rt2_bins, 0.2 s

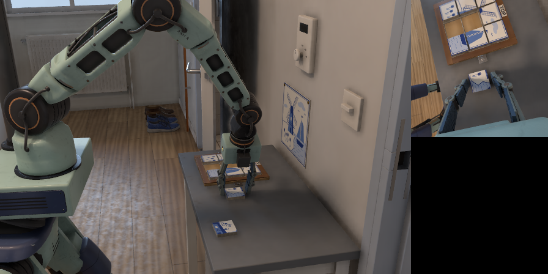R 492 146 29, -4 33 -94, 100 8 -2, 64. Base. Camera 348 -938 631, 5 92 -38, 100 -6 -2

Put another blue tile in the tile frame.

0 127 128 128 128 128 128 170 128 128 128
